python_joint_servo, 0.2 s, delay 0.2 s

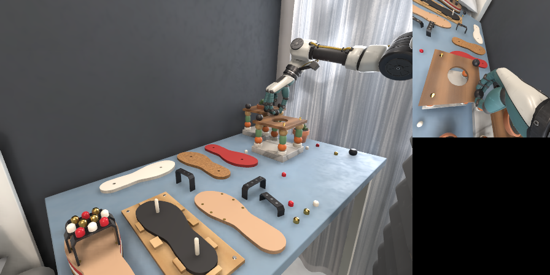R joints 26 41 72 67 -81 -56, 496 -452 147, -1 0 -100, 71 71 0, 17, tips 14 31 123, 24 63 125, 6 64 125, -10 40 63, -21 39 57. Torso joints 439. Base. Camera 234 409 346, 55 -77 -33, -82 -57 -4
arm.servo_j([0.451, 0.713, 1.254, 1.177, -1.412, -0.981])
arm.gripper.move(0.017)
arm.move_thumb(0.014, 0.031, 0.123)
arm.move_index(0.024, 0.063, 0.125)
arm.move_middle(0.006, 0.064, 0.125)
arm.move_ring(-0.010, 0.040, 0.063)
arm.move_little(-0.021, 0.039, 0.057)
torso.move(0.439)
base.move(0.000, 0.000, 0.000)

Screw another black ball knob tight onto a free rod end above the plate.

arm.servo_j([0.200, 0.692, 1.586, 0.735, -1.139, -0.069])
arm.gripper.move(0.002)
arm.move_thumb(0.017, 0.049, 0.117)
arm.move_index(0.022, 0.052, 0.122)
arm.move_middle(0.005, 0.053, 0.121)
arm.move_ring(-0.010, 0.040, 0.059)
arm.move_little(-0.021, 0.040, 0.055)
